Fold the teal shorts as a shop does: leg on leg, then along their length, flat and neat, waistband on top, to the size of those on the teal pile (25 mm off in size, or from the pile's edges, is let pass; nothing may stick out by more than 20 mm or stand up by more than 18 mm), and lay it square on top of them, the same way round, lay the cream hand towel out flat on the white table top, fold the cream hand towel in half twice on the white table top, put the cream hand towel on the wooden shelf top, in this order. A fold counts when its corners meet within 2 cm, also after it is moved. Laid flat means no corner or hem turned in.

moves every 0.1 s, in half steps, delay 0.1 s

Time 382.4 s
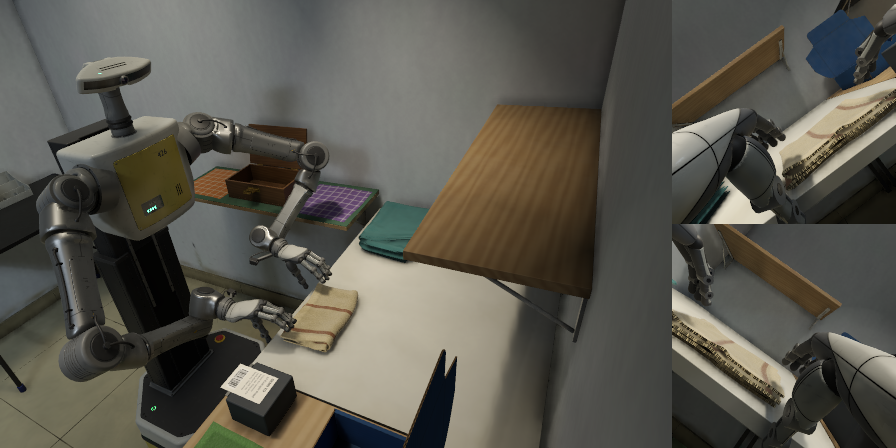C531 R439721472565572477568431476098t509494634i525608635m507608636r488609632e348675417 L461720520551578464436563545099t509506634i525391635m506391635r488390631e465648606

R499520502500500497500 L495532504491500486500e472552512
R499522502 L495532504493500493500
R499524502 L496530502
R499526502 L497528500
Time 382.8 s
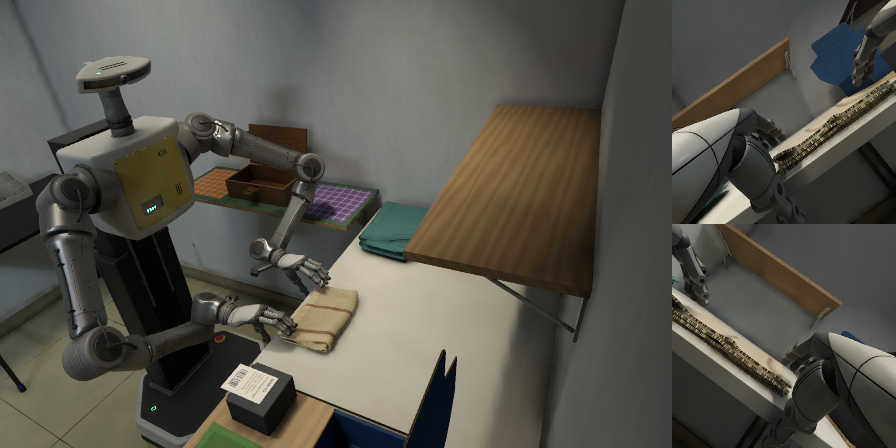C531 R439726472566571477567430476098t509494634i525608635m507608636r488609632e347677419 L461726520558571459442571541099t509506634i525391635m506391635r488390631e460659607

R500524500e505506506 L500524500
R498518499e506504505 L500518500501500498500
R498512499 L499512502
R497506500 L497506500500500500500
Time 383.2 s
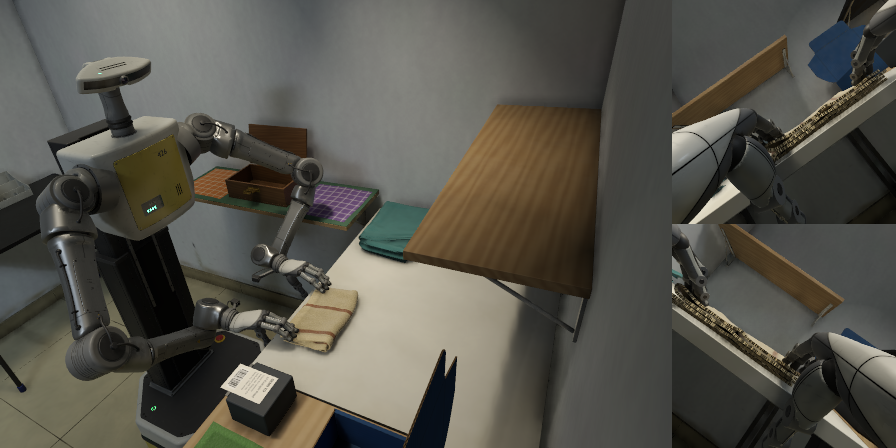C531 R439731472566571477567430476098t509494634i525608635m507608636r488609632e348679421 L461731520558571459443571541099t509506634i525391635m506391635r488390631e458662607

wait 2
Ri499500500
Ri499498500m500499500 Lt500499500i500503501m501502501r500502500
R497498500t501503500i500494500m500496500r500496500 L499498502t501496500i500507500m500506500r500505500
R496496502 L497496500i500506500m500505500r500505500
R495494504t501503500i500494501m500495500 L497494500t501496500i500505500m500505500r500505500
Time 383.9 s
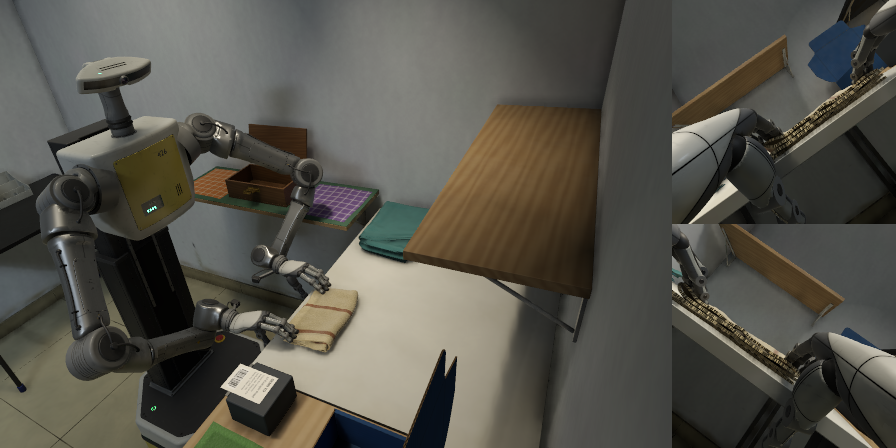C531 R439731472566571477567430476097t509494634i525607635m507608635r488609632e348679421 L461732520558571459442571541097t510505634i525392635m506392636r489393631e458663607

R495494504t500503500i500494501m500495500r500496500 L496494502t501496500i500507501m500505500r500505500
R495494504i500494500m500495500 L496494502t501496500i500507501m500505500r500505500
R495494504t500503500i500496500m500495500r500496500 Lt501496500m500505500r500505500
R495494504i500496500m500495500r500496500 L496496502t501496500i500505500m500505500r500505500
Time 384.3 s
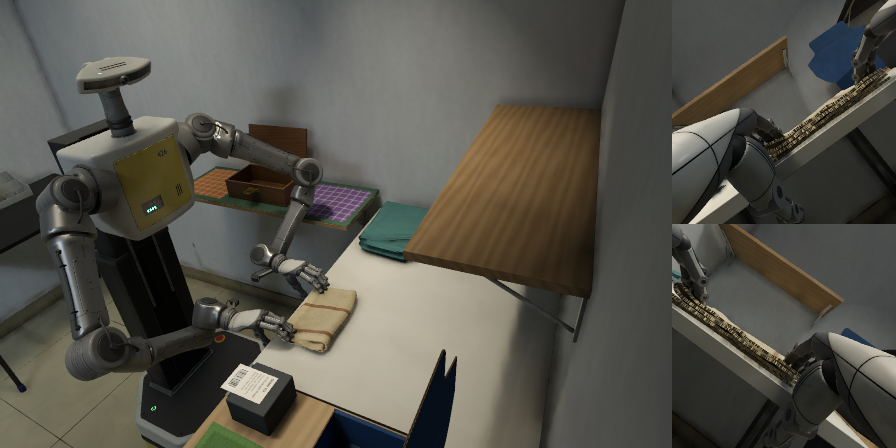C531 R439730472566571477567430476087t510499634i525601636m506602635r488603632e347679421 L460731520558571459442571541085t510499634i525398635m506397635r489399631e458662607

R495494504t500502499i500495500m500495500r500496500 L494494501t501496500i500505500m500505500r500505500
R496494502t500502500i500495500m500495500r500496500 L494494501t501496500i500505500m500505500r500505500
R494494501t501503500i500495500m500495500r500496500 L497494500t501496500i500505500m500505500r500505500
R493494503t501504500i500495500m500495500r500496500 L497494500t501496500i500505500m500505500r500505500
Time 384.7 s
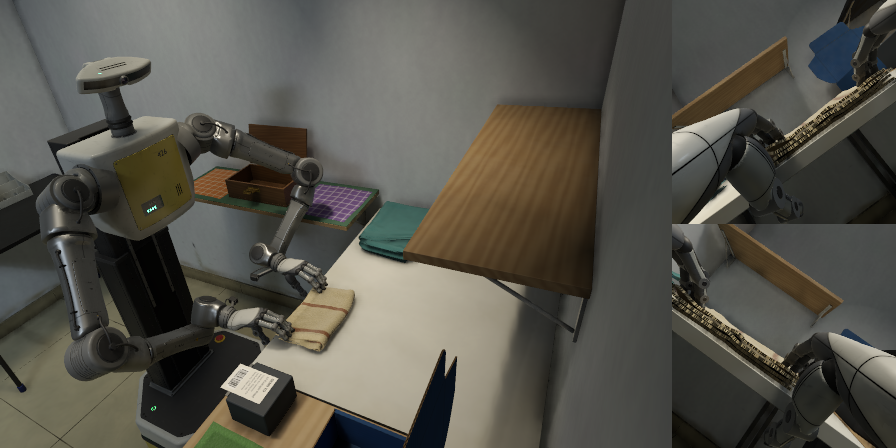C531 R438729473566571477567430476079t511501634i525597635m506597635r488598632e347679421 L460730520558571459442571541076t511494634i525402635m506402635r489405631e458662607

R495494504i500495500m500495500r500496500 L497494500t501496500i500505500m500505500r500505500
R495494504t501503500i500495500m500495500r500496500 L496494502t501496500i500506500m500505500r500505500
R495494504t501504500i500495500m500495500r500495500 L496494502t501496500i500506500m500505500r500505500
R496494502t501504500i500495500m500495500r500495500 L494494501t501496500i500506500m500505500r500505500
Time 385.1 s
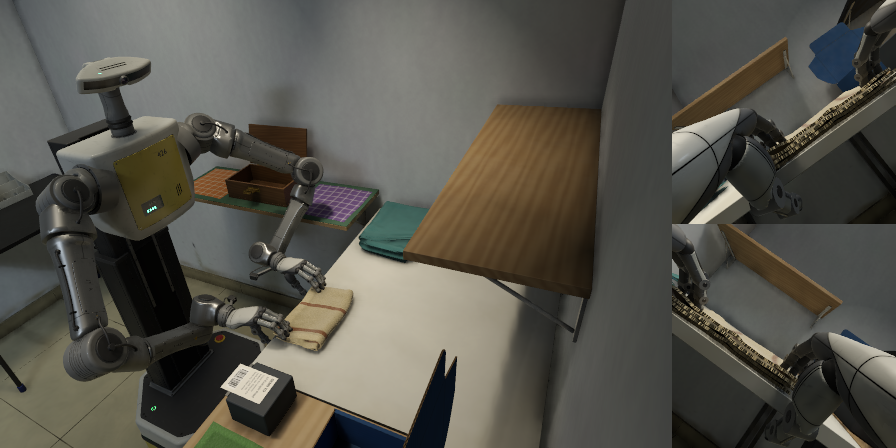C531 R437728474566571477567430476070t511506634i525592635m506591636r488593632e346679421 L459729520558571459442571541067t512490634i525407635m506407635r489412631e458662608

R496494502t501504500i500495500m500495500r500495500 L496494499t501496500i500505500m500505500r500505500
R495494504t501505500i500495500m500495500r500495500 L497494500t501496500i500505500m500505500r500505500
R495494504t501505500i500495500m500494500r500495500 L497494500t501496500i500505500m500505500r500505500e505494494
R495494504t501505500i500495500m500494500r500495500 L494494501t501496500i500505500m500505500r500505500
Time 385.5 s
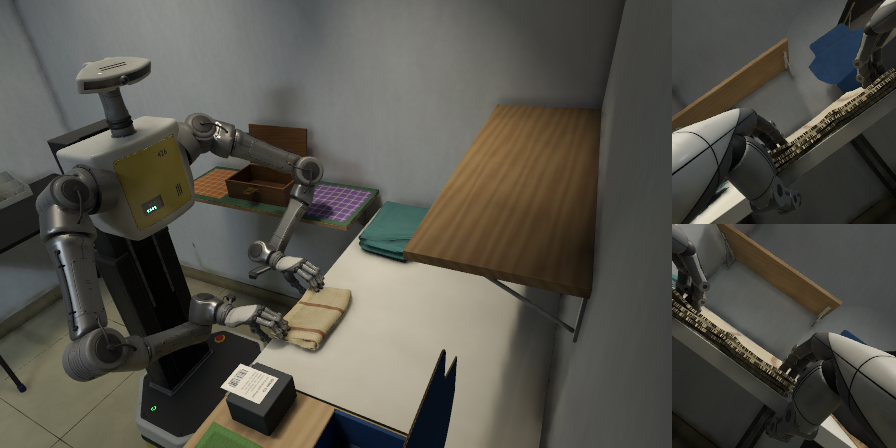C531 R436727474566571477567430476060t512510634i525587635m506586636r488587632e346679421 L459728520558571459442571541057t513485634i525412635m506412635r489418631e458661608

R496494502t501505500i500495500m500494500r500494500 Lt501496500i500505500m500505500r500505500
R494494501t501505500i500495500m500494499r500494500 L496496502t501496500i500505500m500505500r500505500
R493494503t501505500i500495500m500494499r500494500 L496494502t501496500i500505500m500505500r500505500
R495494504t501504500i500495500m500494500r500494500 L496494502t501496500i500505500m500505500r500505500
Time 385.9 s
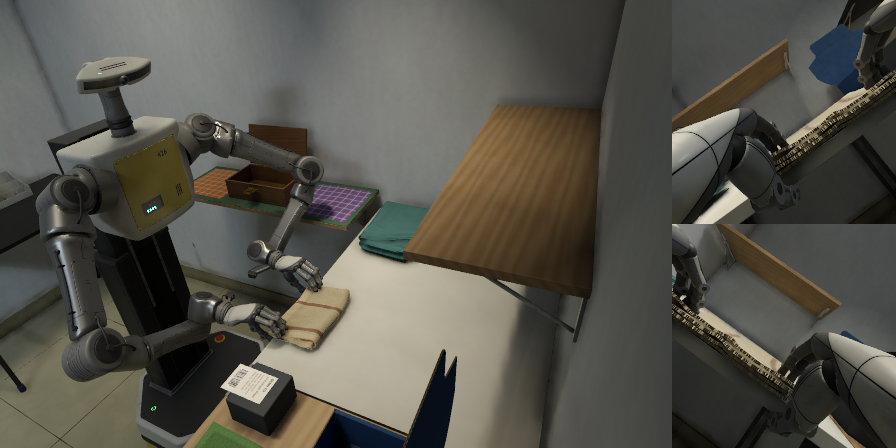C531 R436726474566571477567430476048t513517634i525581635m506579636r489580632e346679421 L458727520558571459442571541047t514480634i525417635m506417636r489424631e459661607

R495494504t501504500i500495500m500495500r500494500 L497494500i500505500m500506500r500505500
R495494504t501504500i500495500m500495500r500494500 L497494500t501497501i500505500m500506500r500505500
R495494504t501504500i500494500m500494500r500494500 L494494501t501497501i500505500m500506500r500505500
R495494504t501504500i500494500m500494500r500494500e507496497 L494494501t501496500i500506500m500506499r500505500
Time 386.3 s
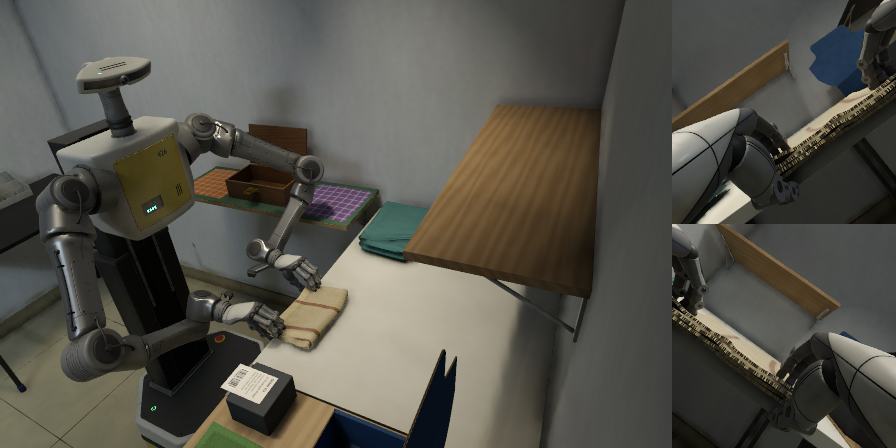C531 R435725475566571477567430476037t514522634i525576636m506574636r489573632e345679420 L458726520558571459442571541038t514476634i525422636m506423636r489430631e459660608

R495494504t501504501i500494500m500494500r500494500 L496494502t501494500i500506500m500506500r500505500
R496494502t501504500i500494499m500494499r500494500 L496494502t501494500i500506500m500506500r500505500
R496494502t501505500i500494499m500494499r500494500 L494494501t501495500i500506500m500506500r500505500
R495494504t501506500i500494500m500494500r500494499 L494494501t501495500i500507500m500507499r500505500
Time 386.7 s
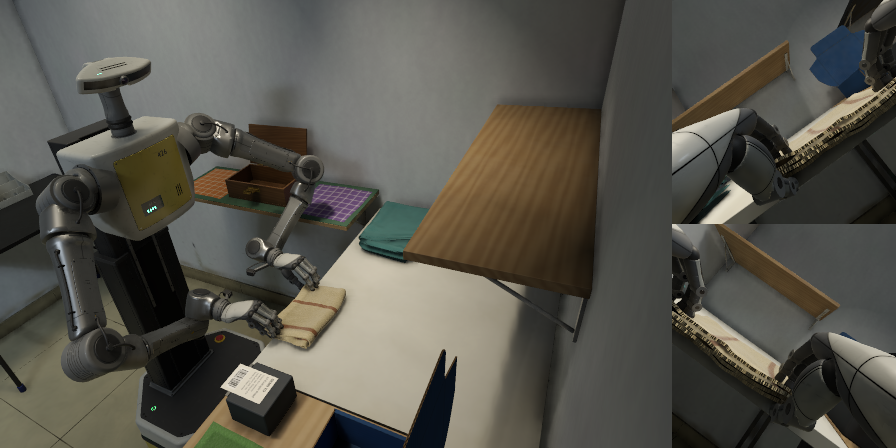C531 R434724476566571477567430476026t515526634i525569636m506567636r489565632e346679420 L457725521558571459442571541026t515470634i525428636m506429636r489436631e459660608

R495494504m500495500r500494499 L494494501t501495500i500507500m500507499r500505500
Rt501505500i500495500m500494500r500494500 L494494501t501495500i500507499m500507499r500505500
R496496502t501506500i500493500m500493499 Lt501494500i499508499m500506499r500505500
Rt501506500m500493499r500495500 L499498502t501494499i499508499m500506499r500506500
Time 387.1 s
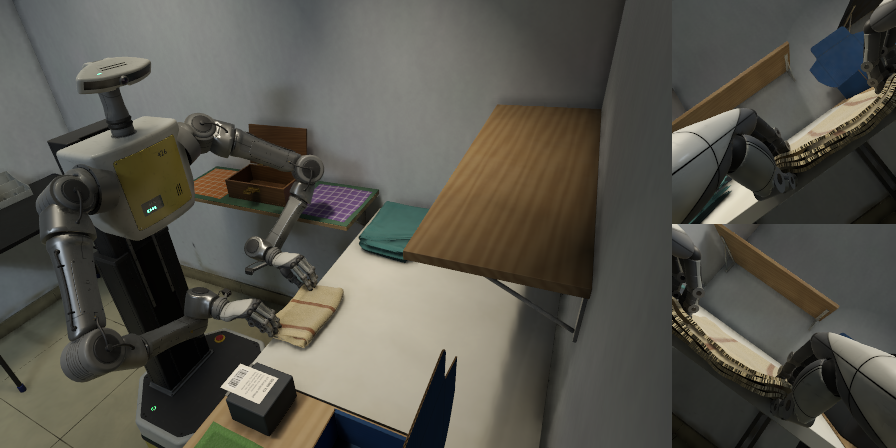C531 R433724476566571477567430476015t515532634i525564636m506562636r489558631e346679420 L456724521558571459442571541015t516466635i526434636m506435636r489442632e459660608

Rt501506500i499492500m500492499r500495500 Lt501493499m500506499r500505500
Rt501508499i499491498m500492498 Lt501497499i499504499m500507499
Rt501503499i499490498m500496498 Lm500507499
R500500500t502513497i498490497m500493497 Lt501494498i499506498m500503498r500499499
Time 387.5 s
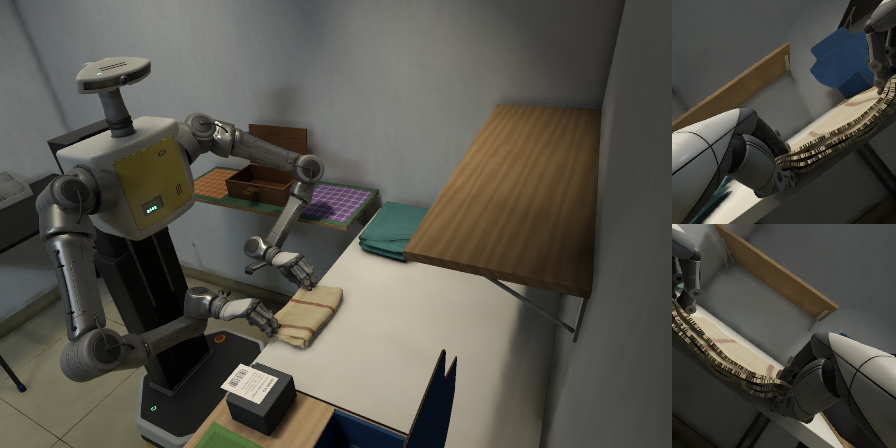C531 R433723476566571477567430476010t516533636i526559637m507559638r489552632e345679420 L456724521558571459442571541011t516465635i525437637m506438637r489447632e459660608

Rt503522494i497489496m499491496 Lt502486496i499510497m500504497
Rt503528491i496485494m499489495 Lt502479493i498514495m500506496
Rt503526491 Lt503476492i497516494m500508496
Rt503525491 Lt502477492i497515494r500501500
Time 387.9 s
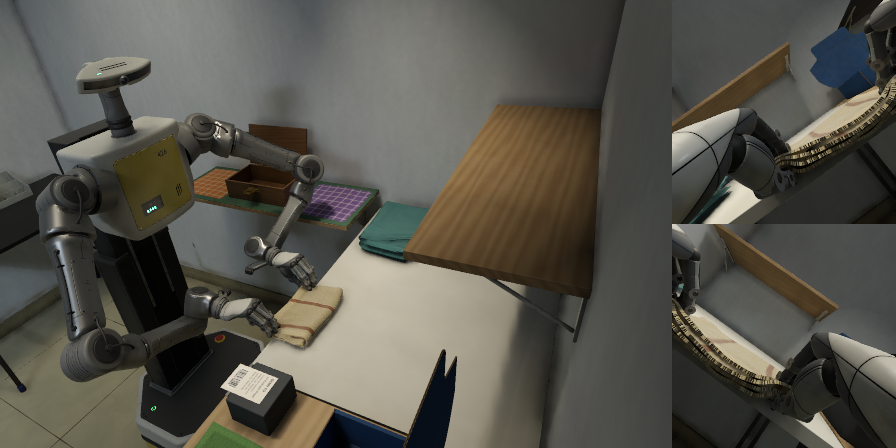C531 R433723476566571477567430476007t516536635i526558637m507559638r489552632e345679420 L457724521558571459442571541009t516463634i526438636m507438636r489446631e459660608

Rt503525492 Lt502478492
Rt503525492 L499498502t502479492
R501492498t503525492 L500492500t502479492
R505482496t503525491m499488494 L505482496t502479492
R511470495t503525491i495483494 L512470494t502479492e514476498
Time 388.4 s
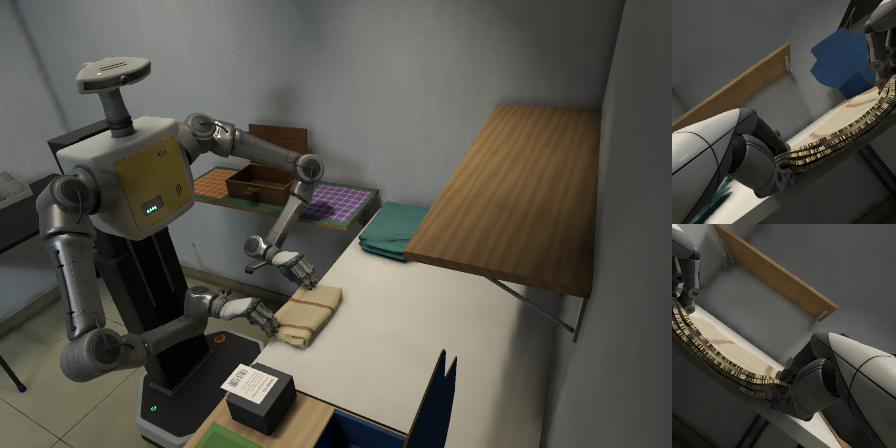C531 R434722476566571477567430476006t516536635i527558637m507559638r489552632e345679420 L457723521558571459442571541007t517462634i525438636m507438636r489446632e459660609

R516460492t503525491m499487494 L516458492t502479493e517468497
R521452488500500497500t503525491 L521450488498500499500t502479493e517464500
R525448486t503526491 L525446486t502479493e517462500
R529446484498500496500t503526491 L528446485498500496500t502479492e517462500
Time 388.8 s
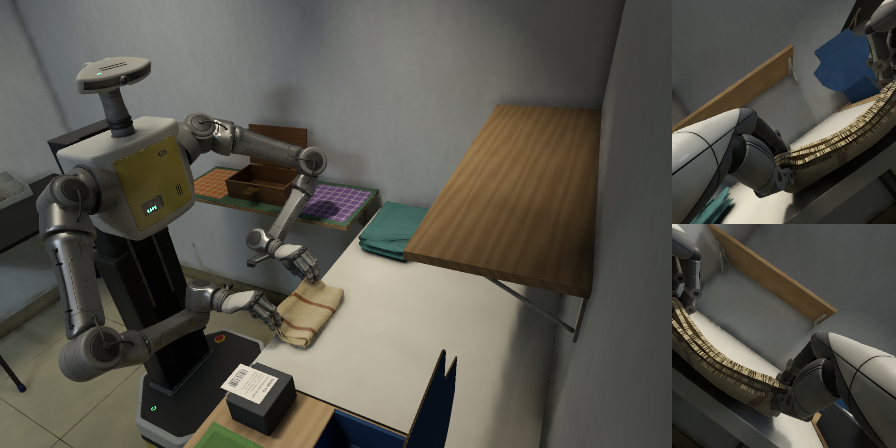C531 R438713474567571477566429476006t516536635i526556636m508559638r489552632e347675417 L461714519558570459443571541007t517461634i525438636m507438636r489446632e462654609

R529446484498500496500t503526491 L529446484496500495500t502479492e516462499
R529444484497500493500t503526491 L529444484496500495500t502479492e514462501
R525444486t503526491 L527444487496500495500t502480492e513462502
R522442486499500494500t503526491 L524442488t502480492e512462504
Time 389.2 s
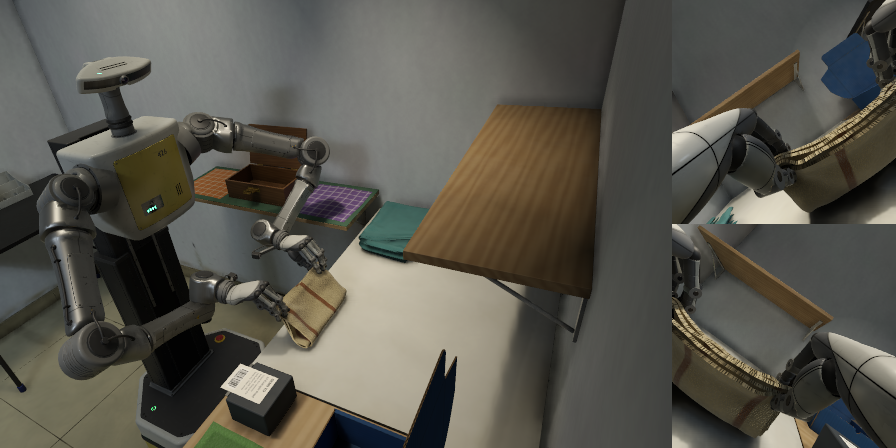C531 R445702470569568476564427477006t516536635i526557636m508559638r489552632e351669414 L468702515560568457445573540007t517461634i525438636m507438636r489445632e466645609

R521440488498500496500t503526491 L523442489498500496500t502480492e512460504
R520440490498500496500t503526491 L520440490498500496500t502479493e510462503
R520440490499500494500t503526491 L518438488495500496500t502479493e510462503
R517440490499500494500t503526491 L517440490495500496500t502479493e509462504
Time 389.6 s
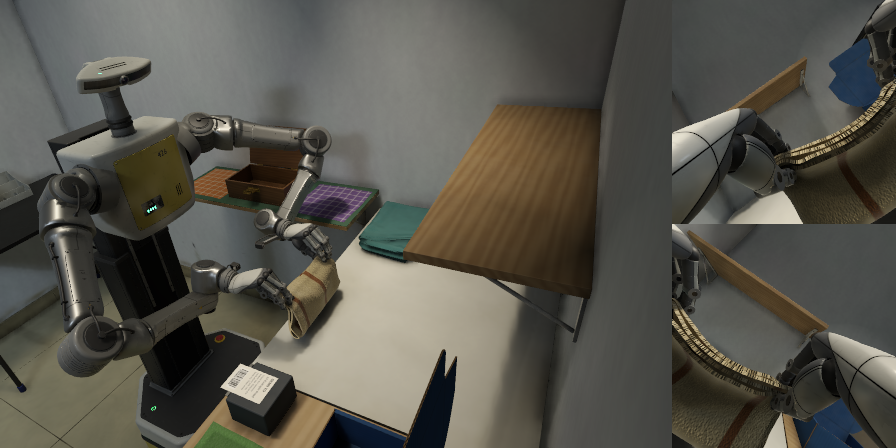C531 R450690468571566475563425478006t516536635i526557636m508559638r489552632e354663411 L473690513561566456446575539007t517461634i525438636m507438636r489445632e468637610

R517438490498500496500t503526491 L519440491t502480492e506462505
R517438490498500496500t503526491 L517438490498498496500t502480492e508460506
R516438492t503526491 L514438491t502480493e506462505
R513438492498500496500t503526491 L513438492498500496500t502480493e505460506
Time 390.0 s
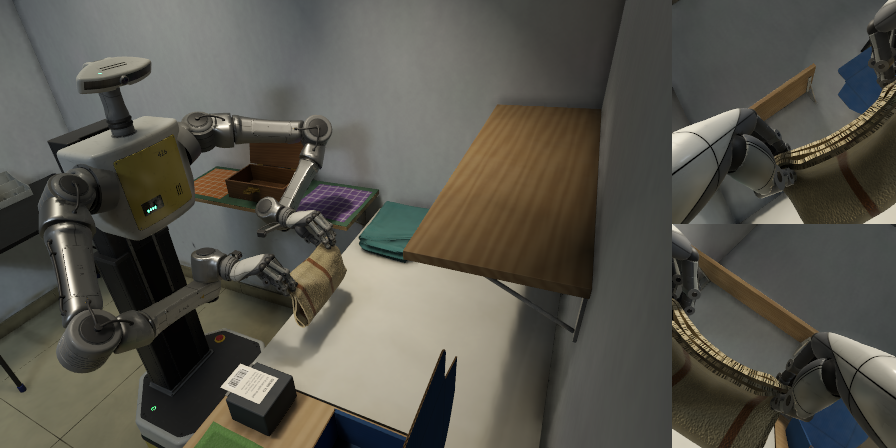C531 R454677466572564475561423479006t516536635i526557636m508559638r489552632e357657408 L477677510563564455448577537007t517461634i525438636m507438636r489445632e470628611

R512438494t503526491 L513438492t502480493e506456509
R513438492t503526491 L512438494t502480493e504456505
R512438494500502497500t503526491 L512438494498500499500t502480493
R512436494t503526491e517466493 L512436494497500498500t502480493
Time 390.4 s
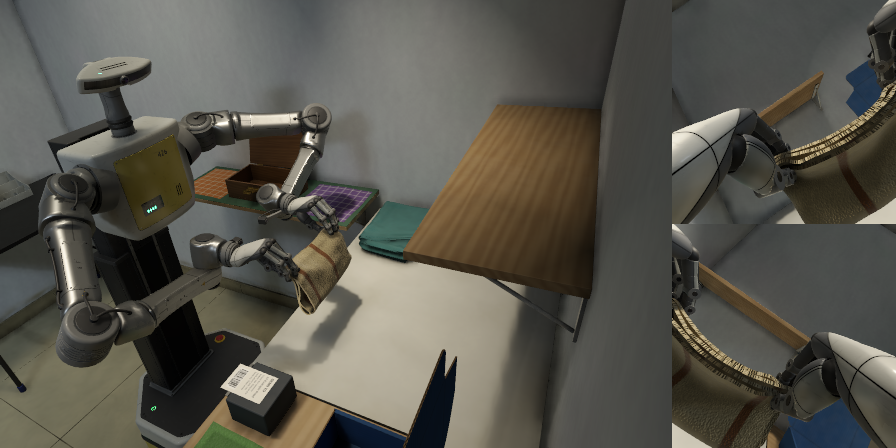C531 R457664464573563474560423479006t516536635i526557636m508559638r489552632e361650406 L480664509563563455449578537007t517461634i525438636m507438636r489445632e471619613

R511438495500500497500t503526491e514460488 L512436494t502480493
R510434493t503526491e513458489 L512436494t502480493
R510436493498500496500t503526491e510462490 L510436493500500497500t502480493
R509436494t503526491 L509436494498500496500t502480493
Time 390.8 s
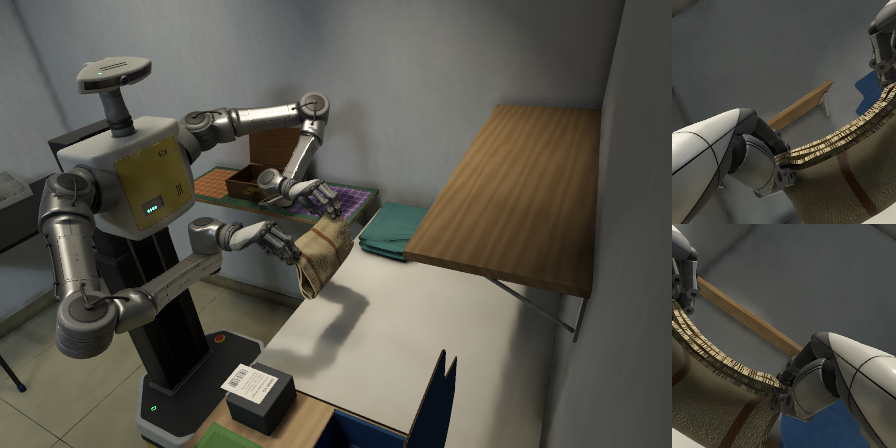C531 R460650462574562474559422479006t516536635i526557636m508559638r489552632e364642405 L483651507564562454449578536007t517461634i525438636m507438636r489445632e470610615

R509436494t503526491 L509436494t502480493
R509436494500500497500t503526491e511462495 L509436494t502480493e495458506
R509436494t503526491e509458494 L511434495t502480493e492456504
R509434494500500497500t503526491e511460495 L509436494500500497500t502480493e494460505
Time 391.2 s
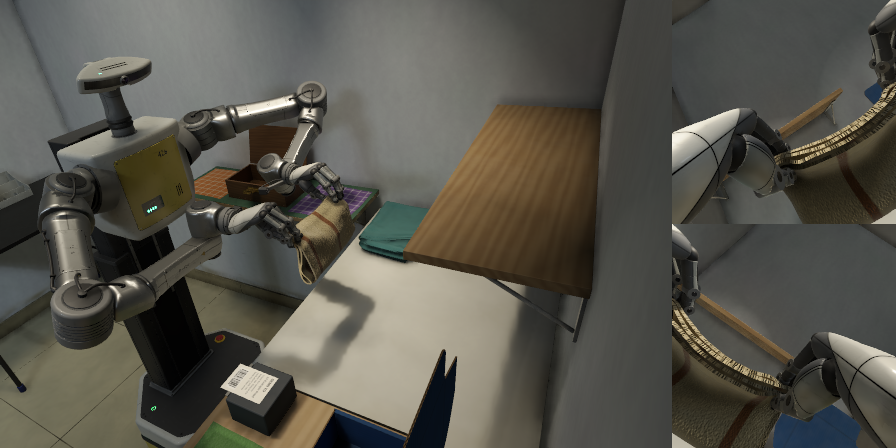C531 R463637461575561474558421480006t516536635i526557636m508559638r489552632e366634403 L486637506564561454450579535007t517461634i525438636m507438636r489445632e470602617

R509436494500500497500t503526491e510462497 L509436494498500496500t502480493e494464505
R509436494t503526491e510462497 L509436494t502480493e494464505
R509436494500500497500t503526491e507460497 L509436494t502480493
R509436494t503526491 L511436495498498499500t502480493
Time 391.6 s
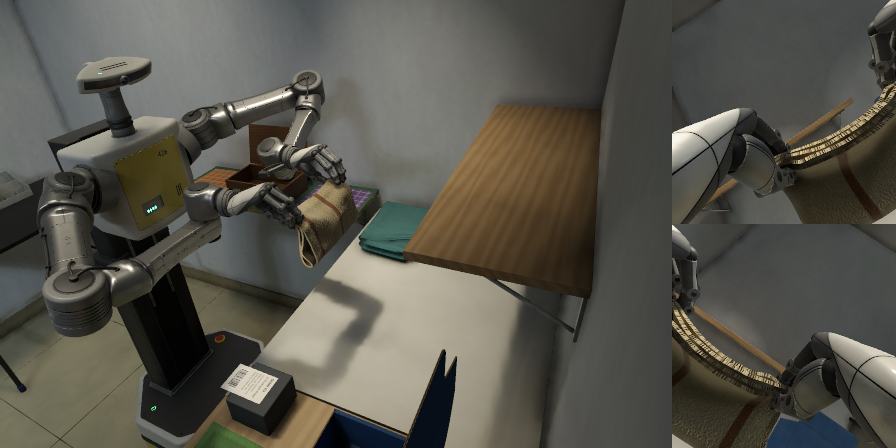C531 R466624459575560474557420480006t516536635i526557636m508559638r489552632e368625402 L489624504565560453451580535007t517461634i525438636m507438636r489445632e468593618

R509436494498500496500t503526491 L512436494t502480493
R512436494t503526491 L512436494497500498500t502480493
R512436494t503526491e506460499 L510436493t502480493e490470503
R512436494500500497500t503526491e504458501 L512438494500500497500t502480493e490468503
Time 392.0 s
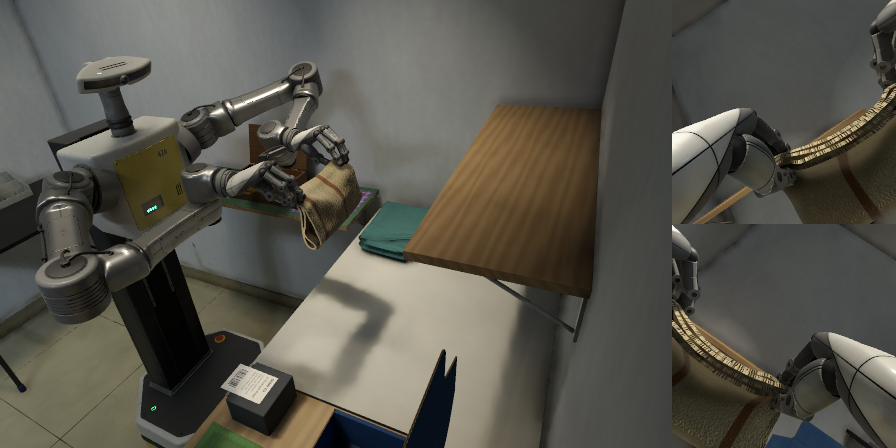C531 R469610458576559473556419480006t516536635i526557636m508559638r489552632e370617402 L492611503566559453452581534007t517461634i525438636m507438636r489445632e466586620

R510436493t503526491e504462501 L510436493500500497500t502480493e490468500
R511436491500500497500t503526491e503466502 L512436494t502480493e490470500
R511438491t503526491e505466504 L512436494497500498500t502480493e491474499
R512438494498500496500t503526491e503466502 L513436492t502480493
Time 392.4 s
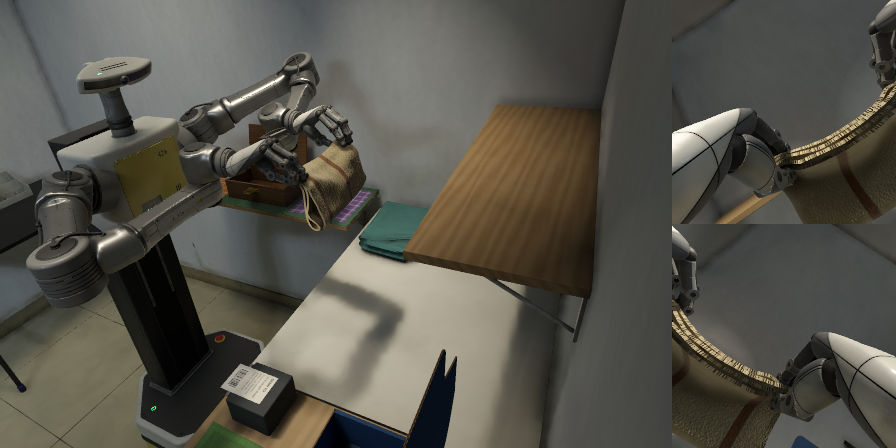C531 R472597456577558473555419480006t516536635i526557636m508559638r489552632e370608403 L495598501566558453453581534007t517461634i525438636m507438636r489445632e463579621

R512438494t503526491 L513438492t502480493
R513436492500500497500t503526491 L513436492498500496500t502480493
R513436492500500497500t503526491 L512438494t502480493
R512444494t503526491 L512444494t502480493e493476493
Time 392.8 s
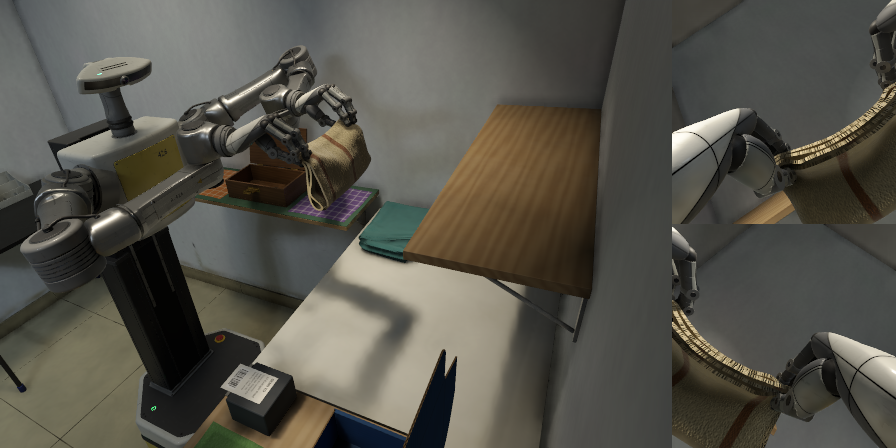C531 R475584454577557473554418481006t516536635i526557636m508559638r489552632e371600404 L498584499567556452454583533007t517461634i525438636m507438636r489445632e461574621

R509450494500500497500t503526491 L509450494t502480493
R505462496t503526491 L505462496t502480493
R502474497500500497500t503526491 L502474497t502480493
Rt503526491 L501484498t502480493
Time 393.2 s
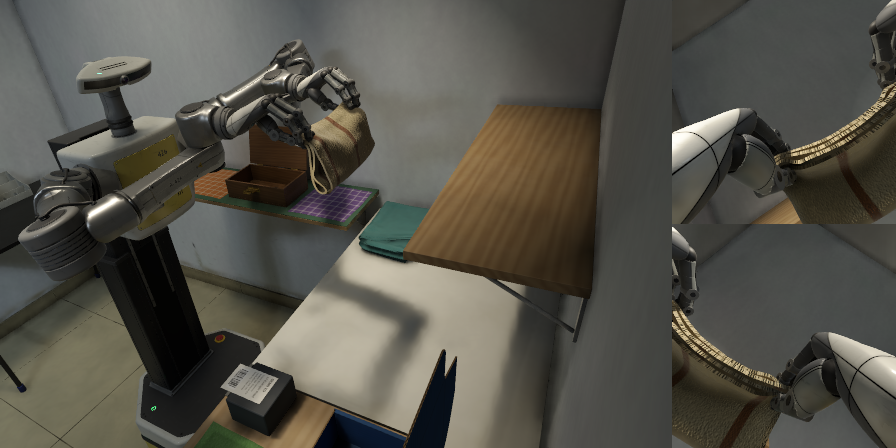C531 R478575453578557472553418481006t516536635i526557636m508559638r489552632e372595405 L501575498567556452454583533007t517461634i525438636m507438636r489445632e460569620

R498494499t503526491 Lt502480493
Rt503526491 L497498500498500499500t502480493
Rt503526491 Lt502480493
R496498502t503526491 Lt502480493
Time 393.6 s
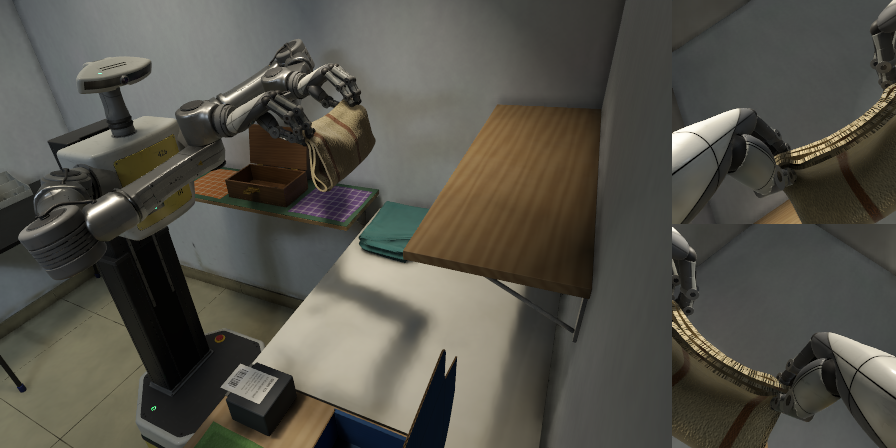C531 R478574453578556472553417481006t516536635i526557636m508559638r489552632e373595405 L501574498567556452454583532007t517461634i525438636m507438636r489445632e459569620

Rt503526491 Lt502480493
Rt503526491 Lt502480493
Rt503526491 Lt502480493
R494498501t503526491 Lt502480493
Rt503526491 Lt502480493
Rt503526491 Lt502480493
R497498500t503526491 Lt502480493
Rt503526491 Lt502480493
Rt503526491 Lt502480493 B502500500
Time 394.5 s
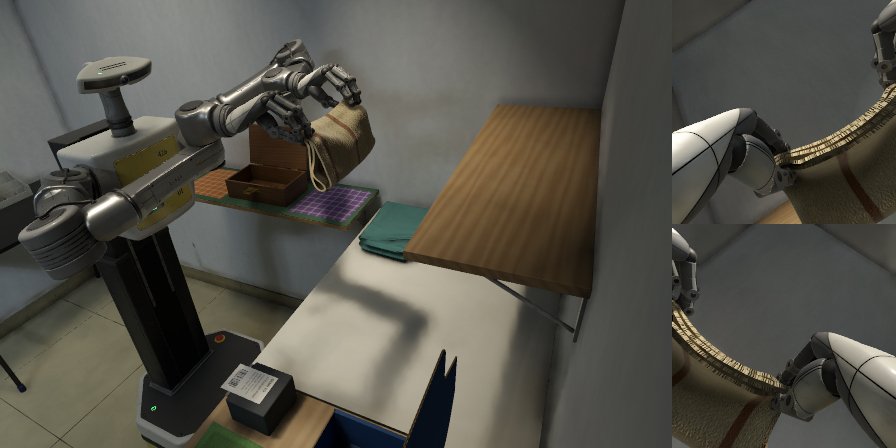C531 R478574453578556472553417481006t516536635i526557636m508559638r489552632e372595405 L501574498567556452454583532007t517461634i525438636m507438637r489445632e460569620

Rt503526491 Lt502480493 B510500500
Rt503526491 L497498500t502480493 B520500500
Rt503526491 Lt502480493 B530500500
Rt503526491 Lt502480493 B537500500
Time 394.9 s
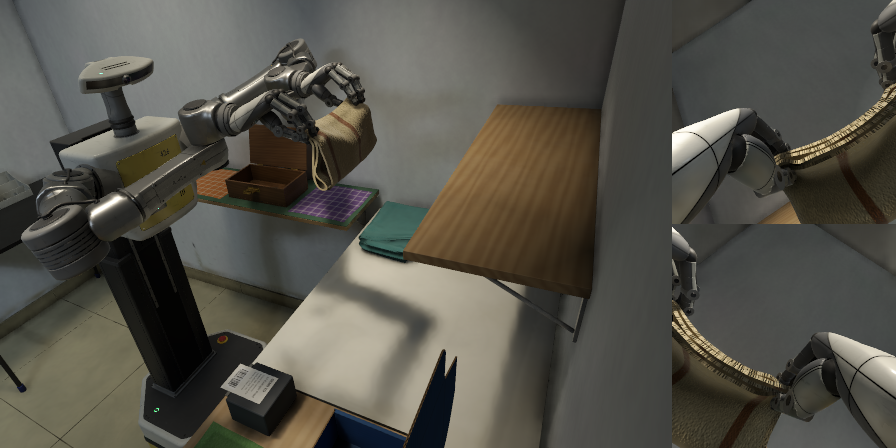C531 R482573451578556472553417481006t516536635i526557636m508559638r489551632e376595403 L505573496567556451455583532007t517461634i525438636m507438637r489445632e463569618

Rt503526491 Lt502480493 B543500500
Rt503526491 Lt502480493 B546500500
Rt503526491 Lt502480493 B547500500
Rt503526491 Lt502480493 B544500500
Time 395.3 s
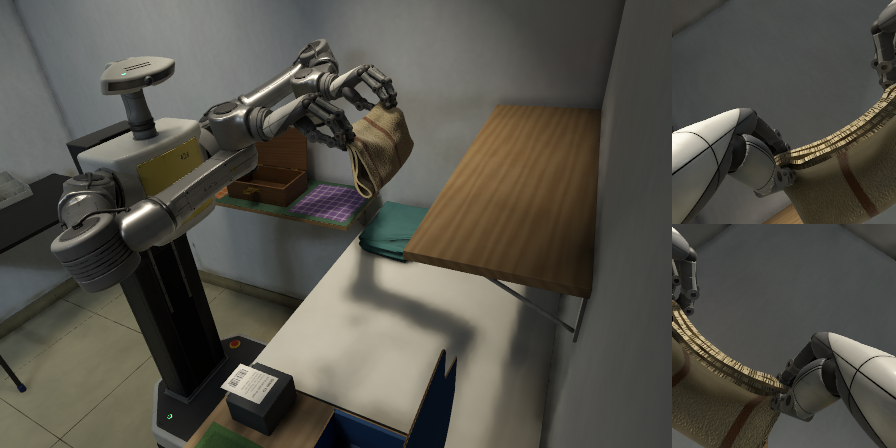C531 R500574442578556472553417481006t516536635i526557636m508559638r489552632e392595395 L523574486567556452454583532007t517461634i525438636m507438637r489445632e479569610

Rt503526491 Lt502480493 B539500500
Rt503526491 Lt502480493 B532500500
Rt503526491 Lt502480493 B524500500
Rt503526491 Lt502480493 B514500500
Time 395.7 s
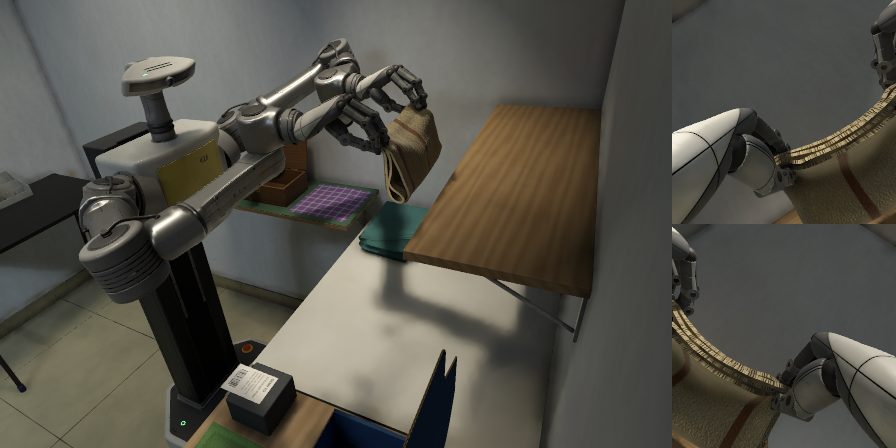C531 R514574434578556472553417481006t516536635i526557636m508559638r489552632e407594387 L537575479567556452454583532007t517461634i525438636m507438637r489445632e494569602

Rt503526491 Lt502480493
Rt503526491 Lt502480493
Rt503526491 Lt502480493
Rt503526491 Lt502480493
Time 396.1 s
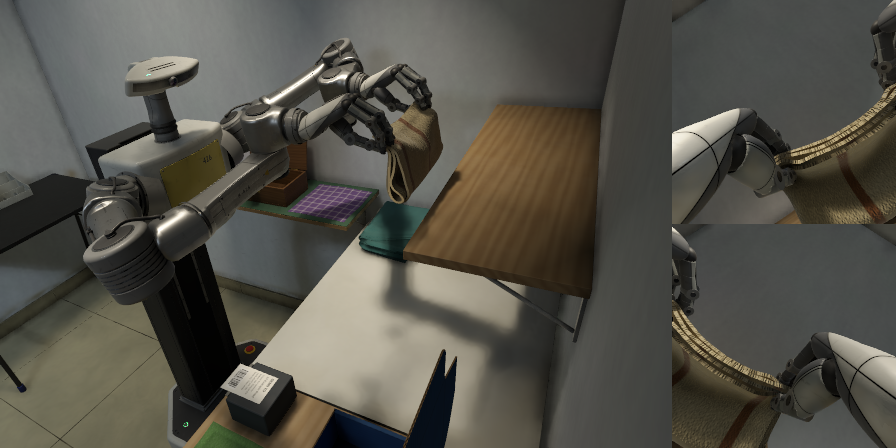C531 R515573434578556472553417481006t516536635i526557636m508559638r489552632e410594386 L538574479567556451455583532007t517461634i525438636m507438637r489445632e497569601

Rt503526491 Lt502480493
Rt503526491 Lt502480493
Rt503526491 Lt502480493
Rt503526491 Lt502480493
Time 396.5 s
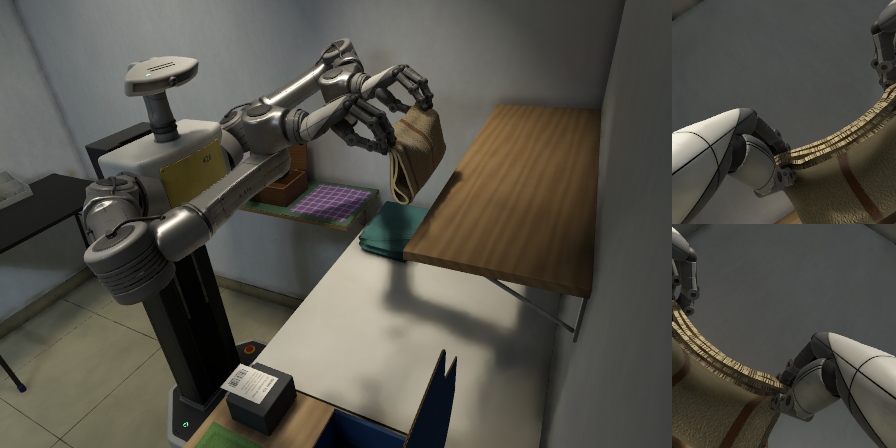C531 R516574433578556472553417481006t516536635i526557636m508559638r489552632e410595386 L539574478567556452454583532007t517461634i525438636m507438637r489445632e497569600

Rt503526491 Lt502480493
Rt503526491 Lt502480493
Rt503526491 Lt502480493
Rt503526491 Lt502480493
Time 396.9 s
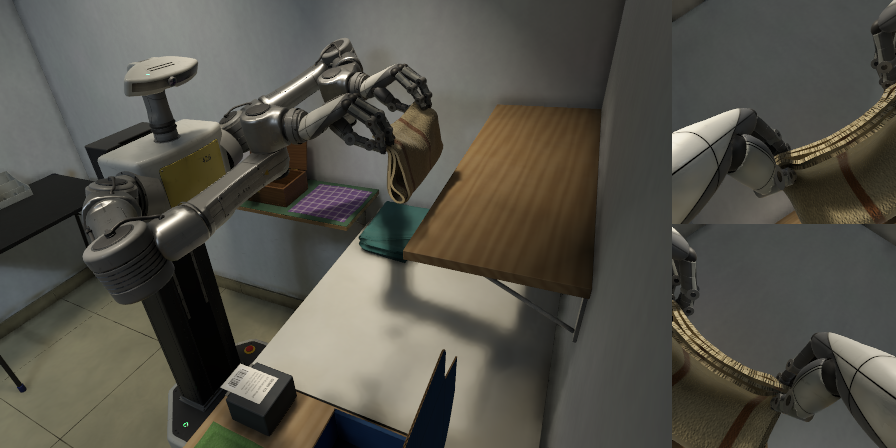C531 R515574434578556472553417481006t516536635i526557636m508559638r489552632e410595386 L538574478567556452455583532007t517461634i525438636m507438637r489445632e497569600

Rt503526491 Lt502480493
Rt503526491 Lt502480493
Rt503526491 Lt502480493
Rt503526491 Lt502480493
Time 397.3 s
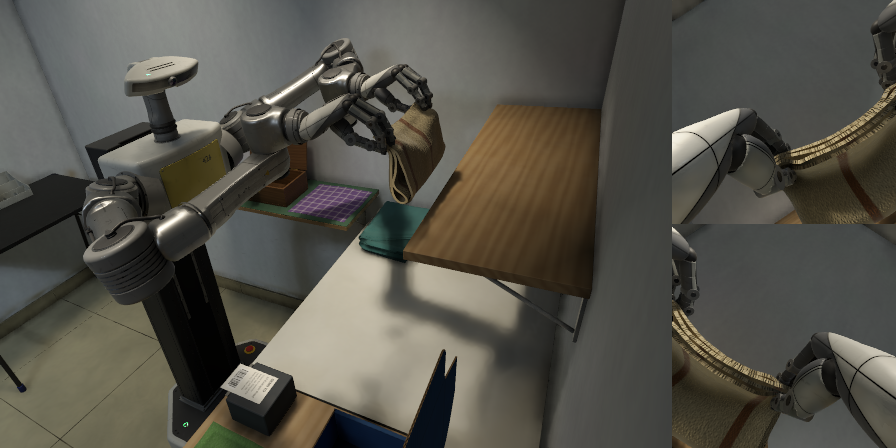C531 R515574434578556472553417481006t516536635i526557636m508559638r489552632e410595386 L539574478567556452454583532007t517461634i525438636m507438637r489445632e497569600

Rt503526491 Lt502480493
Rt503526491 Lt502480493
Rt503526491 Lt502480493
Rt503526491 Lt502480493
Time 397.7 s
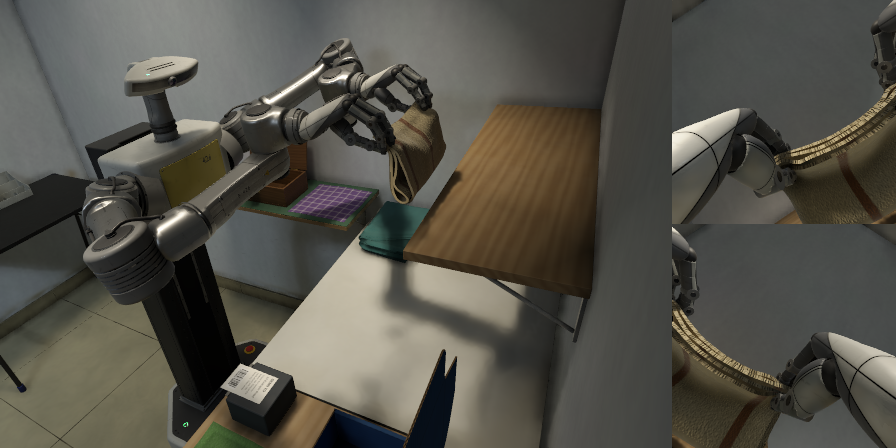C531 R515574434578556472553417481006t516536635i526557636m508559638r489552632e410595386 L539574478567556452454583532007t517461634i525438636m507438637r489445632e497569600

R498498499t503526491 L498498499t502480493
R505498496t503526491 L505498496t502480493
R513498492t503526491 L513498492t502480493
R520498490t503526491 L520498490t502480493
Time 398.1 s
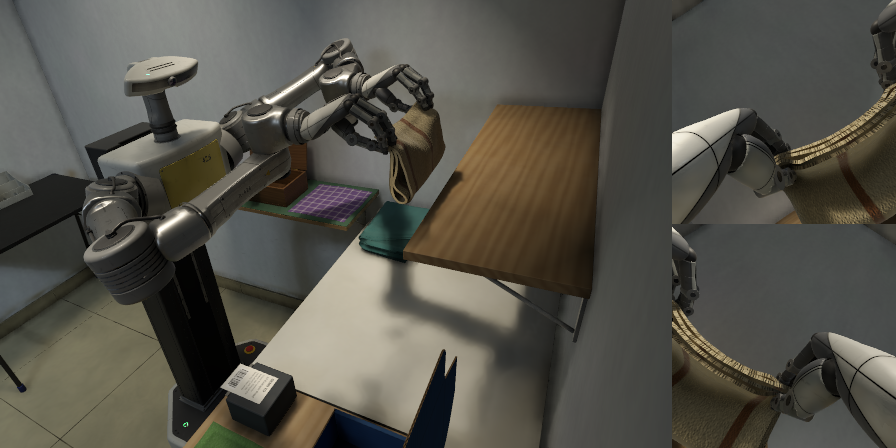C531 R516574433578556472553417481006t516536635i526557636m508559638r489552632e410595386 L540574478567556452454583532007t517461634i525438636m507438637r489445632e497569600

R525498486t503526491 L527498487t502480493
R530498482t503526491 L532498483t502480493
R534498480t503526491 L534496480t502480493
R535500479t503526491e513504507 L536496481t502480493e509504474
